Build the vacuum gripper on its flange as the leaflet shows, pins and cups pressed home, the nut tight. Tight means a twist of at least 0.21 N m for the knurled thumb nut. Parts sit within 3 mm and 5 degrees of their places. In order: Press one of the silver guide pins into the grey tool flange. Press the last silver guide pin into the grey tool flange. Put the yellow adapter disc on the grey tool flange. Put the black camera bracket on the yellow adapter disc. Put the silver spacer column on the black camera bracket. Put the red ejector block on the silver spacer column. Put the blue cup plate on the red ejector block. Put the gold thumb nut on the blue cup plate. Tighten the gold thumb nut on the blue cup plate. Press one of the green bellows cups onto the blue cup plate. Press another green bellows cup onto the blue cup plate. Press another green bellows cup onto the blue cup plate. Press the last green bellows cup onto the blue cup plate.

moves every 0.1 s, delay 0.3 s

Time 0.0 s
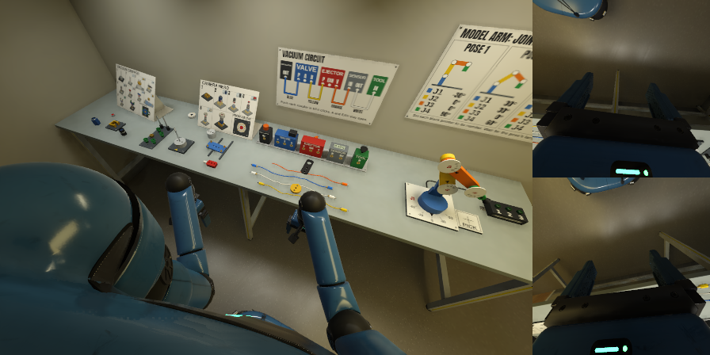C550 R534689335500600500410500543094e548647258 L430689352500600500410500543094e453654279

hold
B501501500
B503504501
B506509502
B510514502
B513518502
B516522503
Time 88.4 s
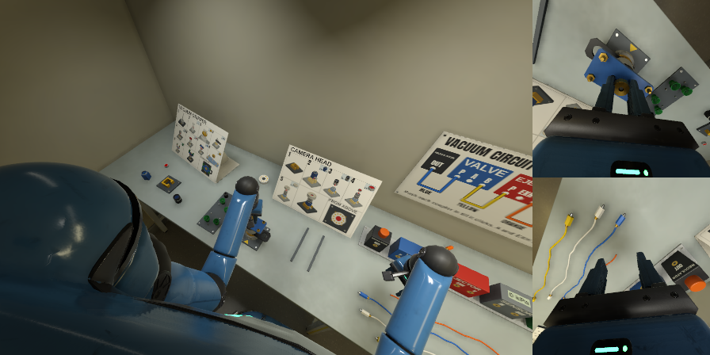C550 R607691294500600500467500594054e562654231 L484695354500600501402500518026e461654279

L500501499500556500500
L500501499500556500500
L500501499500555500500
L500501499500555500500
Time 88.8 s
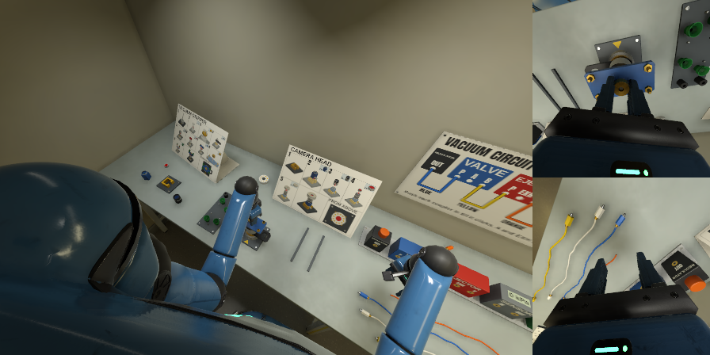C550 R607691294500600500467500594054e562654231 L484695354501600501447500585026e461654279

L500501499500556500500
L500501499500556500500
L500501499500556500500
L500501499500555500500
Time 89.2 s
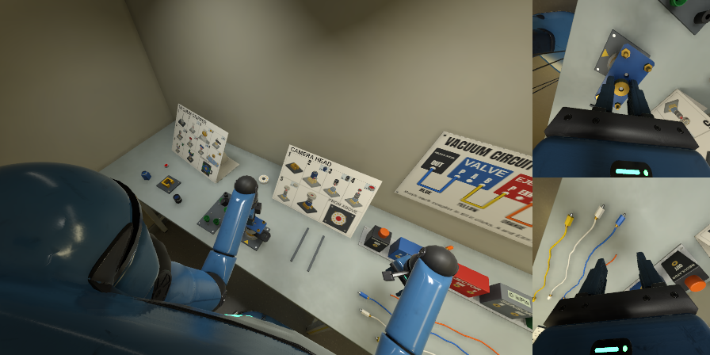C550 R607691294500600500467500594054e562654231 L484695354501600500538500593026e461654280

L500501499500555500500
L500501499500552500500
L500501499500533500500
hold
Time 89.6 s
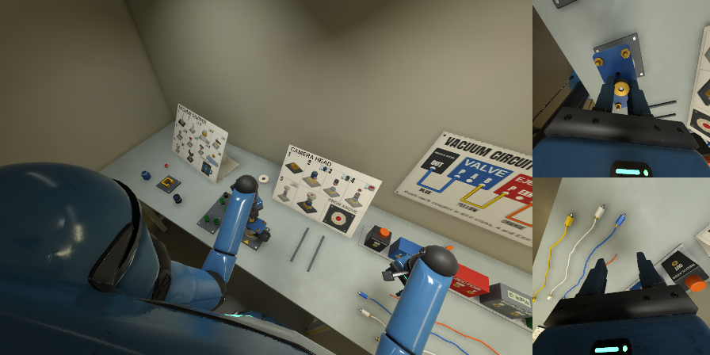C550 R607691294500600500467500594054e562654231 L484695355501600499590500543026e461654280

hold
hold
L500501499500500500515
L499501499500500500510
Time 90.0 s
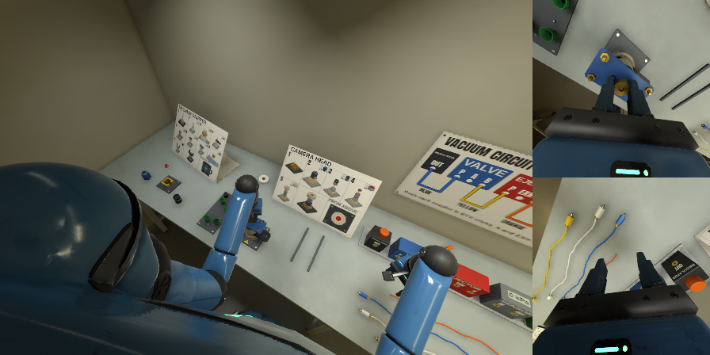C550 R607691294500600500467500594054e562654231 L484695355500600499600500495026e461654280

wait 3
L500500500
L500499500501487500500
L500499499501463500500
L500499499500447500500
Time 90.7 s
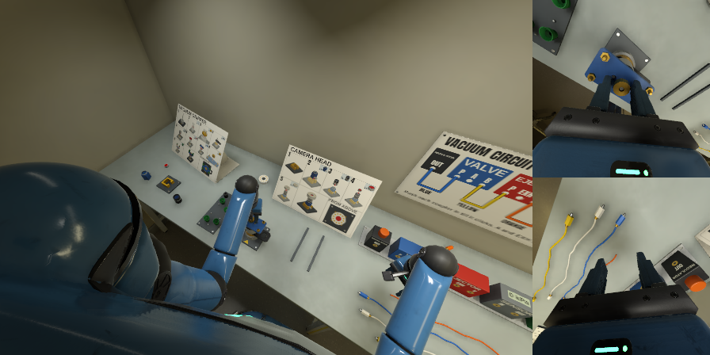C550 R607691294500600500467500594054e562654231 L484695354500600499600500495036e461654280

L500499500500443500500
L500499500500442501500
L500500500500442501500
L500500500500442500500
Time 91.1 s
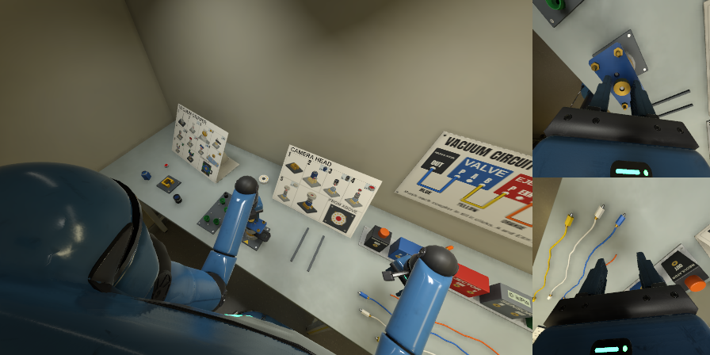C550 R607691294500600500467500594054e562654231 L484695354500600500591500542036e461654280

L500499500500441500500
L500499500500442500500
L500500500500442500500
L500500500500442500500
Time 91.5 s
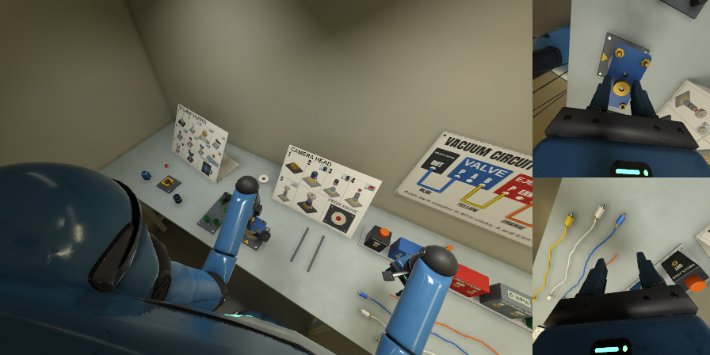C550 R607691294500600500467500594054e562654231 L484695354500600500525500597036e461654280

L500500500500442500500
L500500500500441500500
L500500500500441500500
L500499500500442500500
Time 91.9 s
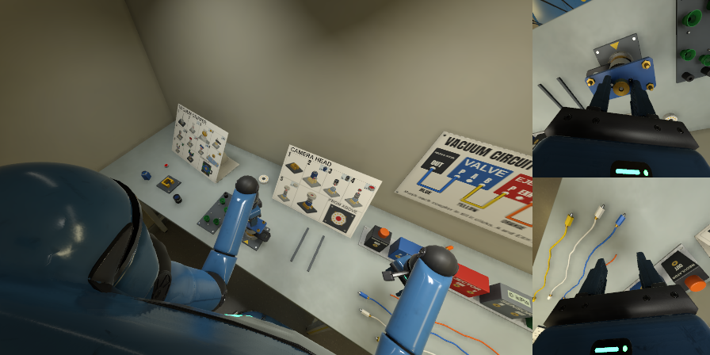C550 R607691294500600500467500594054e562654231 L484695354500600500441500580036e461654280

L500499499500442500500
L500500499500442500500
L500500500500442500500
L500500500500442500500
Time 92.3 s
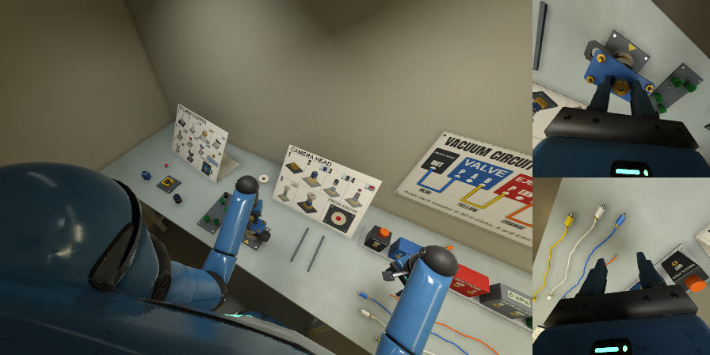C550 R607691294500600500467500594054e562654231 L484695354500600500400500504036e461654280

L500500500500442500500
L500500500501442500500
L500499500501442500500
L500499500500442500500
